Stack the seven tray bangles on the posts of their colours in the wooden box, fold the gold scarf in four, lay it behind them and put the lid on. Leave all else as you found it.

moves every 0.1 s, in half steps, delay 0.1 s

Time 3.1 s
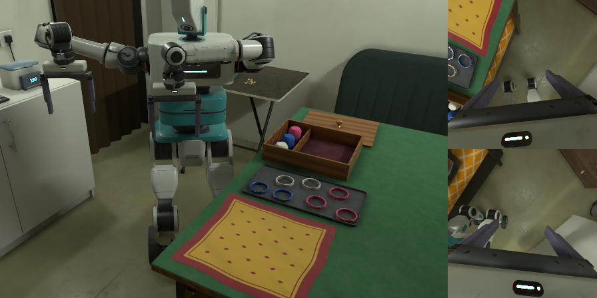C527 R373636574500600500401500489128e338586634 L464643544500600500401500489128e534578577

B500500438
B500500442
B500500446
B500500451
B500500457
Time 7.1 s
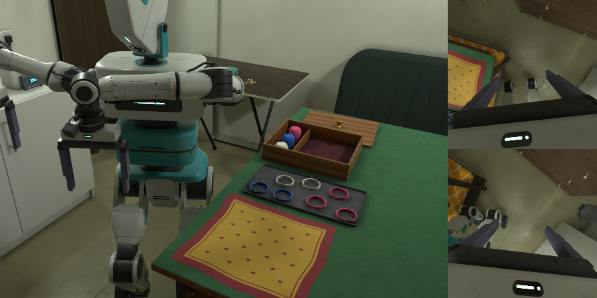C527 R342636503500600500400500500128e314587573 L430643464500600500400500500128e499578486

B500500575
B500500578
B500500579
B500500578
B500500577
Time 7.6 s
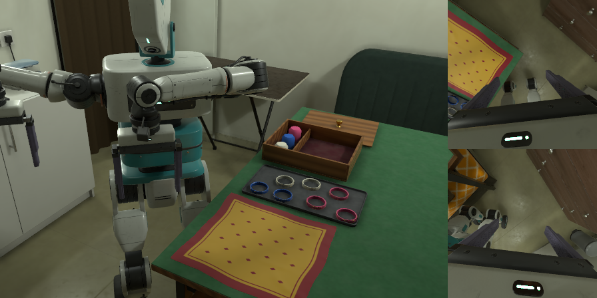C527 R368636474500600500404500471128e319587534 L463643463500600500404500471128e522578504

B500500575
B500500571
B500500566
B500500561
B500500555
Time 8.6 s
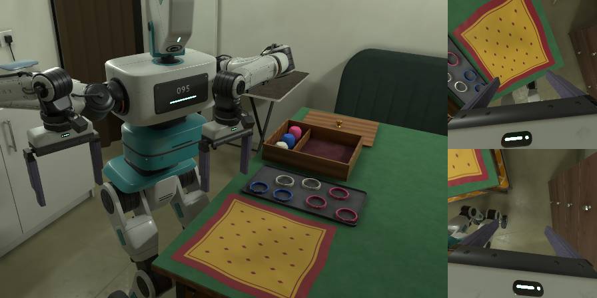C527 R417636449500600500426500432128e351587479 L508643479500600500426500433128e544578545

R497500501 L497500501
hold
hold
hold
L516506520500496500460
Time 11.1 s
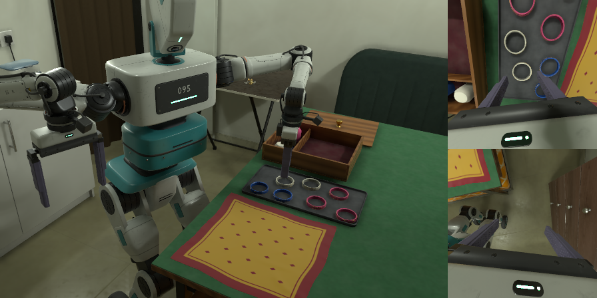C527 R418636449500600500427500432128e351586479 L561679551499600500477500403080e576598624

L500508500
hold
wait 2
L501516498
L501534498
L501540498
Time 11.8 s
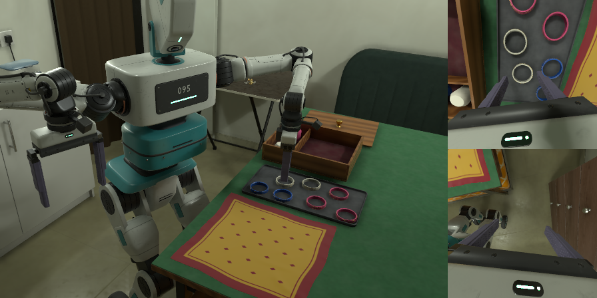C527 R418636449500600500427500432128e351586479 L561681551500600500477500403080e576599623

L503534499e502504489
L503520499
hold
hold
L500500500498500499497
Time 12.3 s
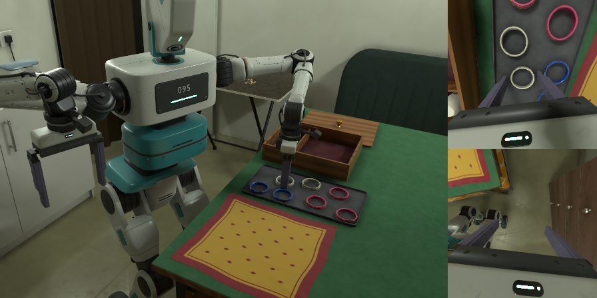C527 R418636449500600500427500432128e351586479 L561688551500600500477500403080e577600621

hold
hold
hold
L500500500502500501497
hold
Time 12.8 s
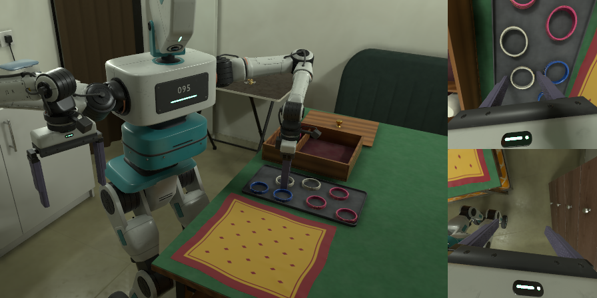C527 R418636449500600500427500432128e351586479 L561688551500600500477500403077e577600622

L500498500500500500497
hold
L500500500500500500497
hold
L500500500500500500497
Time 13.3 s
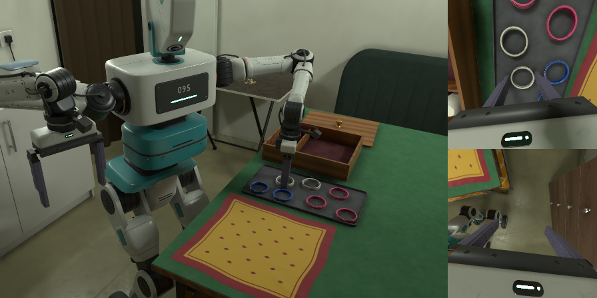C527 R418636449500600500427500432128e351586479 L561688551500600500477500403068e577600621

hold
L500500500500500500497
hold
L500500500500500500497
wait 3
L500474500
L500446500
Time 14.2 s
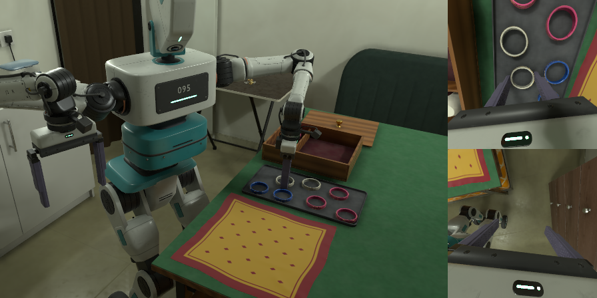C527 R418636449500600500427500432128e351586479 L561688551500600500477500403063e577600622

L499422504
L500412514500498500500
L501426539500490500500
L502452563502480501500
L502480585502472501500
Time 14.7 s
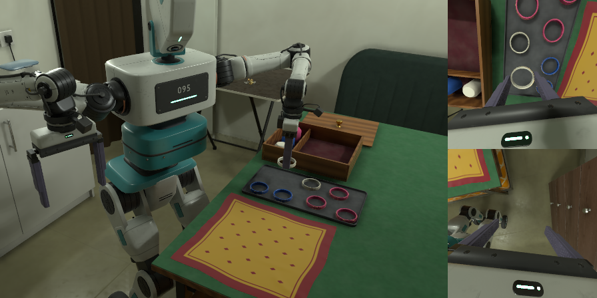C527 R418636449500600500427500432128e351586479 L561669555500600499480499402063e574596629

L504498596500470500500
L504506600500470500500
L503508602502468501500
L504510600502468501500e418560585
L504510596503472499500e416562570
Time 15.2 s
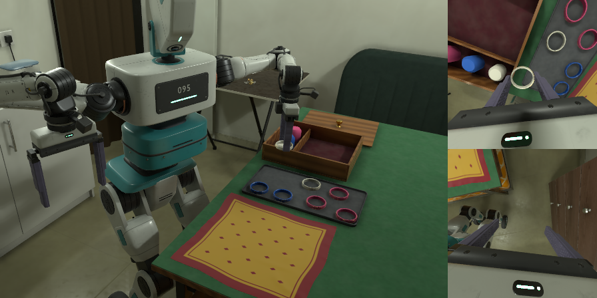C527 R418636449500600500427500432128e351586479 L562667581500600499509499400063e559608656

L503508580503476499500
L502504559502482501500
L503504533
L502502511503498499500
hold
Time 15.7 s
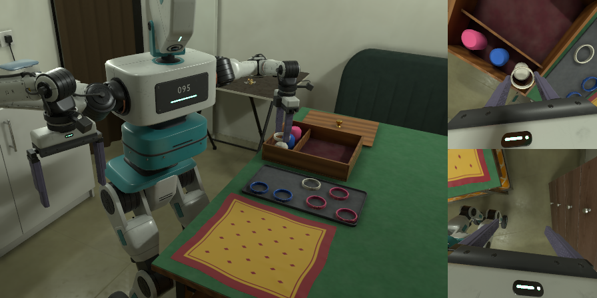C527 R418636449500600500427500432128e351586479 L563668599500600499527499404063e541619669

hold
hold
L500518500
L500534500
L500542500
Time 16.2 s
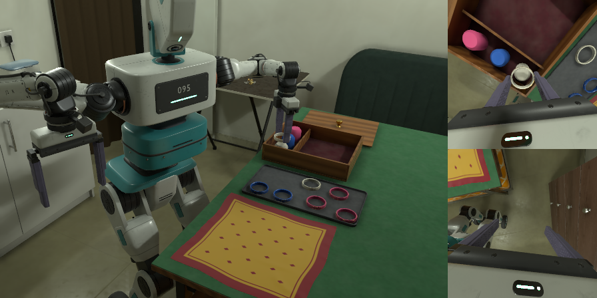C527 R418636449500600500427500432128e351586479 L563671600500600500527500404063e540619670

L500544500500498500500
L500544500
L502542501
L502538501
L500534500500500500505
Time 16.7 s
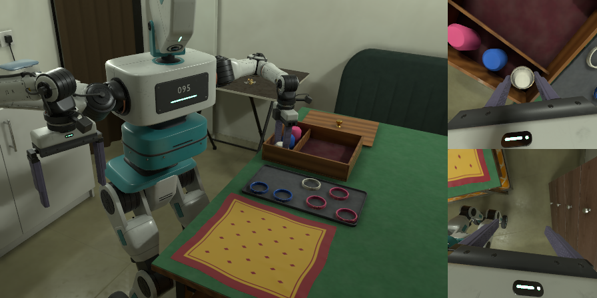C527 R418636449500600500427500432128e351586479 L563682600500600500528500404063e539618671

L500520500
hold
L500500500
hold
hold
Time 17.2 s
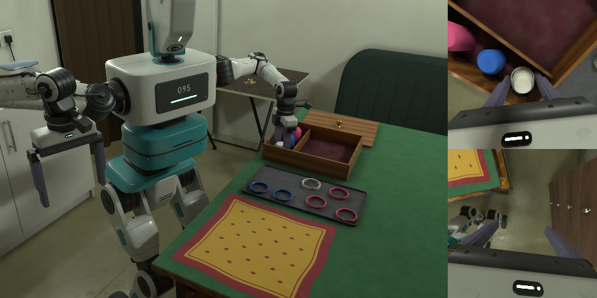C527 R418636449500600500427500432128e351586479 L563687600500600500528500404068e539617671

L500474500
L500446500
L498424499e506512494
L501412496
L512418474500496500500
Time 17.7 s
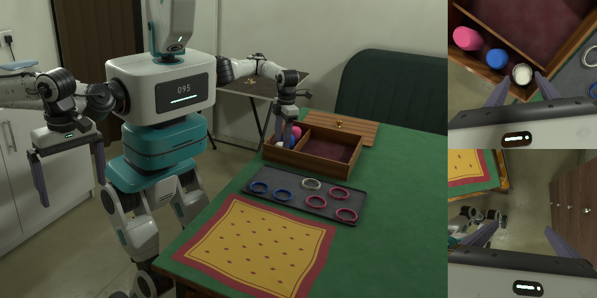C527 R418636449500600500427500432128e351586479 L563674599500600500528500404068e539618670

L521436449502492501511
L528468428502490501500
L532494414500490500500
L536506409500488500500
L537508407500488500500
